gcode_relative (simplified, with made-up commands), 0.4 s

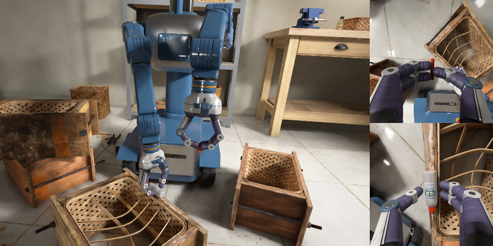R 595 -1 228, 1 10 -100, 75 -66 -5, 32, tips 0 -25 146, 12 24 147, -12 24 147. L 721 140 455, 9 0 -100, 0 -100 0, 2, tips 0 11 130, 12 -8 131, -12 -8 130. Camera 1224 129 700, -94 -5 -33, -8 100 5

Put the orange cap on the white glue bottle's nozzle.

T1 G91 G1 X-0.2 Y0.0 Z-2.1 A0.1 B-0.1 C0.3 S20.4
T1 M100 (thumb) 0.0 6.9 0.0
T1 M100 (index) 0.0 -7.5 0.0
T1 M100 (middle) 0.0 -7.5 0.0
T2 G91 G1 X0.0 Y0.0 Z0.0 A0.0 B0.0 C0.0 S0.0
